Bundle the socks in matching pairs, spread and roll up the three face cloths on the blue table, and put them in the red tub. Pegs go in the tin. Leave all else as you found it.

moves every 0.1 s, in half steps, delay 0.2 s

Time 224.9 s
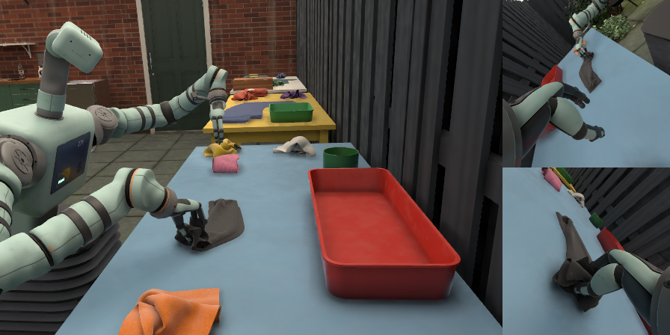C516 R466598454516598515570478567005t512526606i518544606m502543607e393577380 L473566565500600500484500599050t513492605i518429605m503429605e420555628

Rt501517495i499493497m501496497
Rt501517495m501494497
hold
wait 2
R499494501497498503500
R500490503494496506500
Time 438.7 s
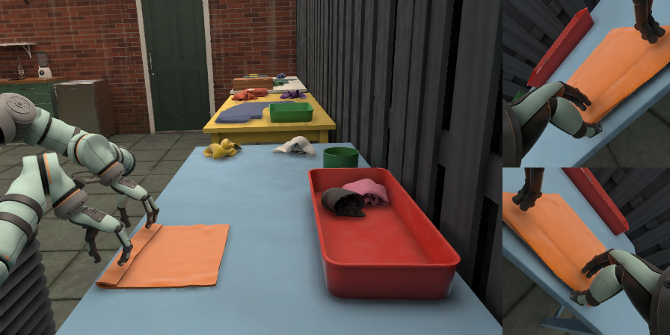C516 R428595425499600500600501495037t513515604i517564605m504564605e392577357 L431595466500600500400500505036t512485604i518437605m503437605e401576537

L496498499
hold
hold
R497500500 L500500500
R497506500499500499500 L500504500500498500500
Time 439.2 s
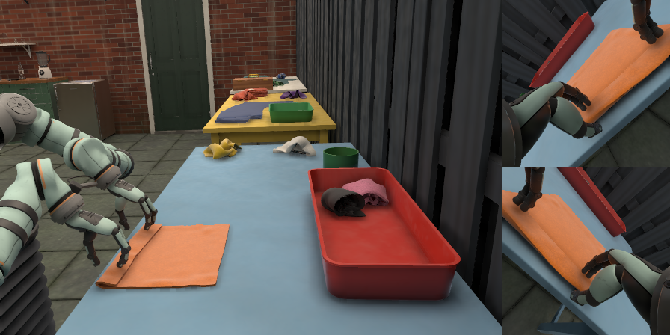C516 R428596425503600500600497495037t513515604i517564605m504564605e390579357 L431596465504600500400504506036t512485604i518437605m503437605e399578537

R497510500 L501510501
R499512501 L501512501
R496512501500500497500 L493512501500500497500
R489508500500500494500 L483508500500500494500
R483504500500500492500 L476504499500500492500
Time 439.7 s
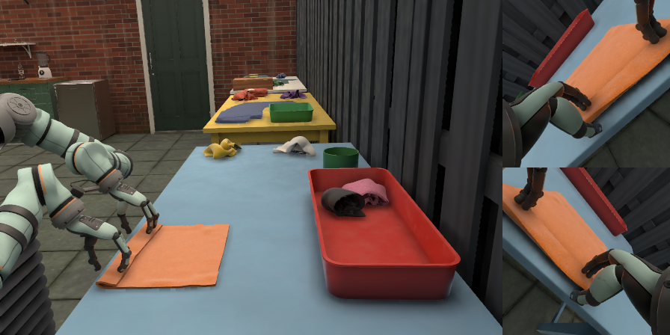C516 R428599425504600500600496495037t513515604i517564605m504564605e389580357 L431599466504600500400504505036t512485604i518437605m503437605e398579537

R480502500500500486500 L472504500500500486500
R476504501499500479500i500499500m500499500 L470504501499500479500
R473506501497500475500 L470506501500500475500
R473506501499500473500 L473506501499500473500
R476506501500500472500 L476506501497500472500
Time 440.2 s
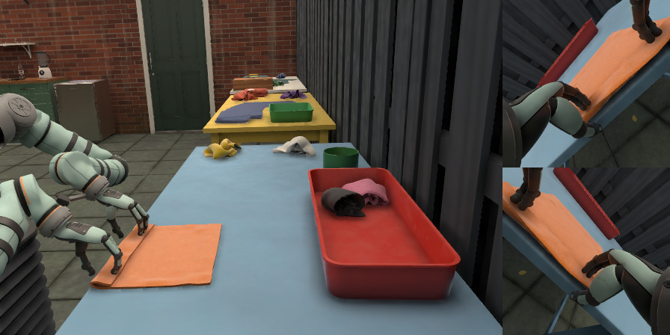C516 R424601425518598499598482495037t513515604i517564605m504564605e385584356 L426601466518598499402518504037t512485604i518436605m503436605e394583539

R479506501499500470500i501498500 L480506500500500472500
R483506500499500470500m500498500 L483506500500500472500i499502500e497500506
R484506501500500472500 L483508500499500470500m500501500e499496507
R484506501499500473500 L484506501500500472500e497500506
R486506500499500476500 L486504500499500476500
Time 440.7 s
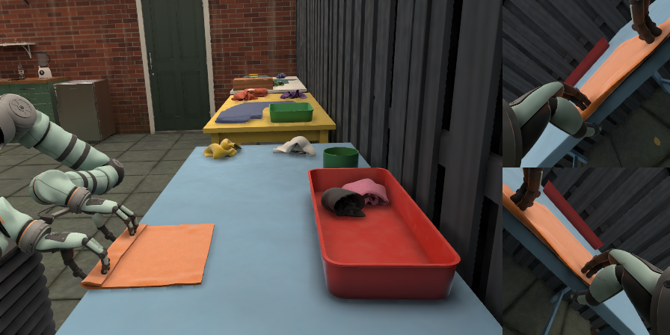C516 R419603425544590498590456495037t513515604i518564605m504564605e381587354 L421603466544590498410544504037t512485604i517436605m503436605e390586541

R489504500499500479500i500499500 L489504500497500480500m500502500
R490502501499500484500 L492504500500500486500i501501500
R493502501499500490500i499499500 L493502501501500490500
R494500500500500494500 L494500500500500494500
hold
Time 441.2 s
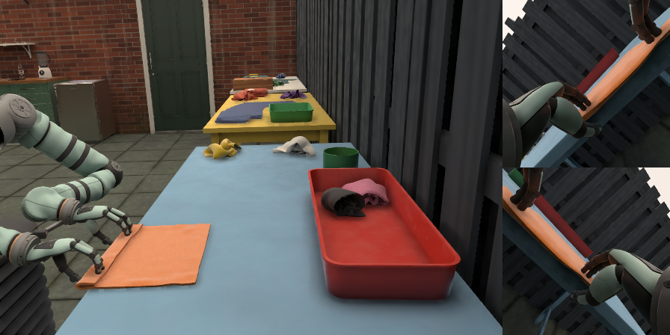C516 R417604426561579497579439496037t513515604i518564605m504564605e379588354 L419604466561579498421561504036t512485604i518436606m503436605e388587541

Ri500498500m499499500
R500500500
hold
Rm500499500
Ri500499500
Rt500502500i500496500m500496500 L500498500t500497500i500504499m500504499
R500496500t500505500i500494500m500495500 L500496500t500495500i500506500m500506500
R503496500m500495500 L503496500
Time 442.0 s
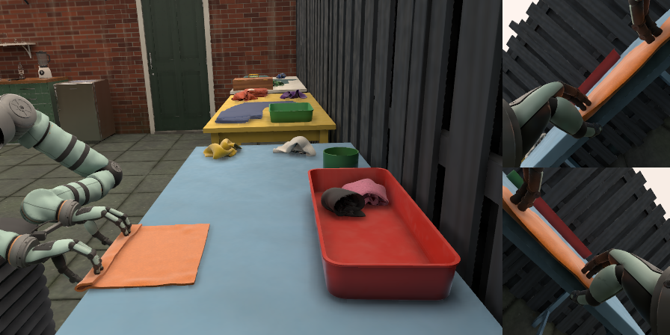C516 R417604426562578497578438496036t513515604i518563605m503563605e379588354 L419604466562579498422562504036t512485604i518436605m503436605e388587541

R504496499i500494500m500494500 L503496500t500496500i500505500m500505500
R504496499t500504501i500494500m500494500 L503494500t500496500i500506500m500506500
R503496500t500503500i500493499m500494499 L503494500t500496500i500506500m500506500
R503496500t500504500i500493499m500494499 L503496500t500496500i500506500m500506500
R504494499t500505500i500493500m500494500e510490499 L504496499t500496500i500507499m500507499
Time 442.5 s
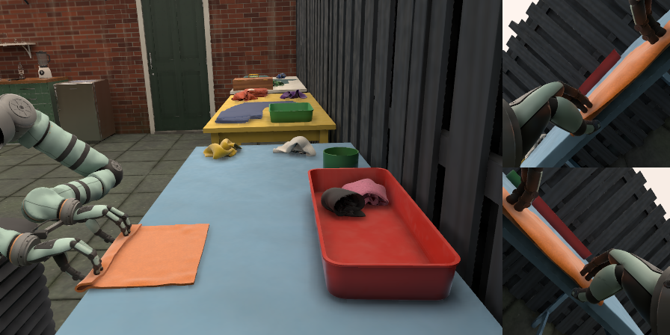C516 R418603426562578497578438496024t513520605i518557606m503557606e380587354 L419603466562579498422562504024t513479604i518443606m503442606e388587541

R504494499i500494500m500494500 L504494499t500496500i500508499m500507499
R503496500t500505500i500494500m500494500 L503494500t500496500m500507499
R503496500t500506499i500495499 L503496500t500495500
R504496499t500507499 L503496500t500494499
R504496499t500505499i500494499m501497499 L503494500t500497499m500503499
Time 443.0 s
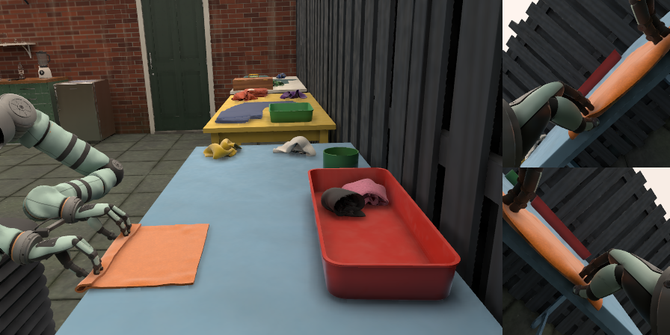C516 R419602426562578497578438496014t513525605i518551606m503551606e381586354 L421602466562579498421562504014t513475605i518449606m503449606e389586541

R506496500t500509498i500492498m501496499 L504494499t500492498i499506499m500504499
R506494500t501513496i499489496m500495498 Lt501488496i499509497m500505498
Rt501514496i499489496 L501496499t501487496i499509497
Lm500505498
L499498501
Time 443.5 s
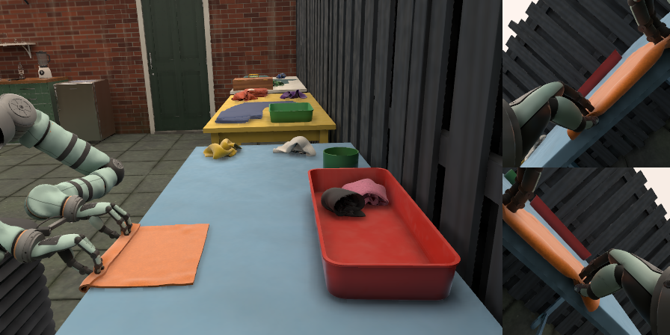C516 R420601426562579497578438496006t512528604i518547606m503547605e382585354 L422601466562579498421562504007t514472604i518452605m503452605e389585541

Rm501497499
hold
Rt502510497i499492497
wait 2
R500494500501500504500t501509498i499493498 L500494500500500506500t499490497
R501490499501498510500 L503490500500500508500
R504486499500498514500t501508498 L506488500500502514500e513488501
R504484499500500520500 L507484501500502520500i500507498e513488501
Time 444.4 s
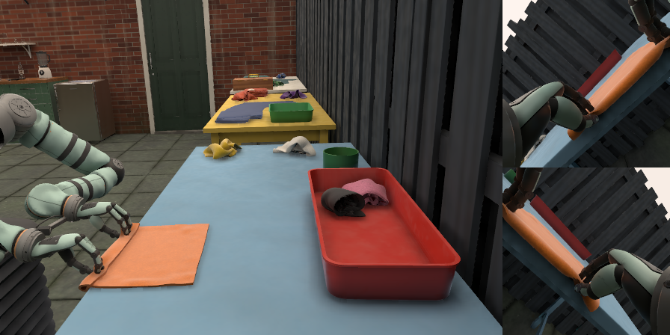C516 R420601426561579497579439496006t512528605i518547606m504546605e382585354 L422601466560580498420560504005t515471604i518453605m503453605e390585541

R507486499500502525500t501506498i499494498e504498504 L508484500501500524500e506494497
R508486500500500528500t501505499m500498500e506496506 L511486500503500528500t499489497e504498493
R508488500501500530500t501505499i500495499e506500508 L510488501501500530500e506500491
R510490499503500531500t501505499i500496499m500499500e506504511 L508490500500500531500i499508497e507502487
R510490499503500531500e506504514 L508490500502500533500m501503499e508502486
